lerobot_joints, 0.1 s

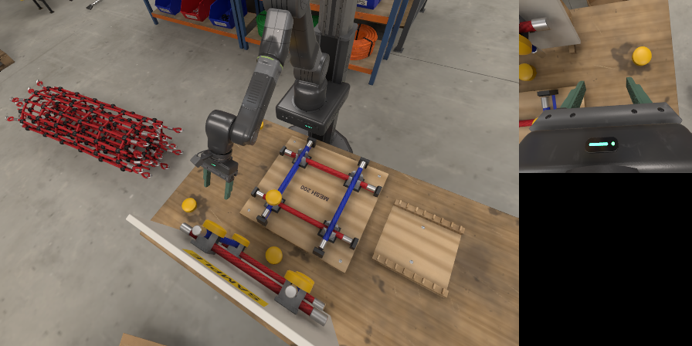R joints -6 37 78 -6 36 11, 699 -9 114, 48 -1 -88, -2 -100 0, 76. Torso joints 372. Base. Camera 887 381 817, -37 -37 -85, -54 83 -12
{"j1.pos": -6.2, "j2.pos": 37.3, "j3.pos": 78.2, "j4.pos": -5.9, "j5.pos": 36.1, "j6.pos": 11.4, "grip.pos": 69, "t1.pos": 372.2, "forward.pos": 0.0, "left.pos": 0.0, "turn_left.pos": 0.0}

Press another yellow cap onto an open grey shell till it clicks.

{"j1.pos": -1.9, "j2.pos": 41.4, "j3.pos": 72.4, "j4.pos": -4.2, "j5.pos": 38.4, "j6.pos": 8.9, "grip.pos": 69, "t1.pos": 372.1, "forward.pos": 0.0, "left.pos": -0.1, "turn_left.pos": 0.0}
